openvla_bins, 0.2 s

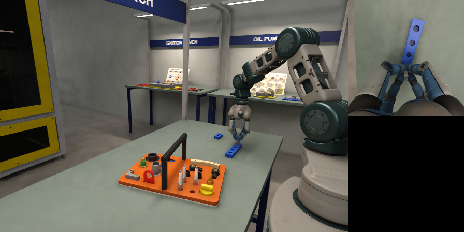R 310 98 1002, -1 97 26, -45 -23 86, 5, tips 0 -12 157, 12 0 157, 0 12 157, -13 0 157. Base. Camera 413, 1 -97 -26

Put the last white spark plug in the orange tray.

128 105 121 128 128 128 0 128 128 128 128 128 128 128 128 128 128 128 128 128 128 128
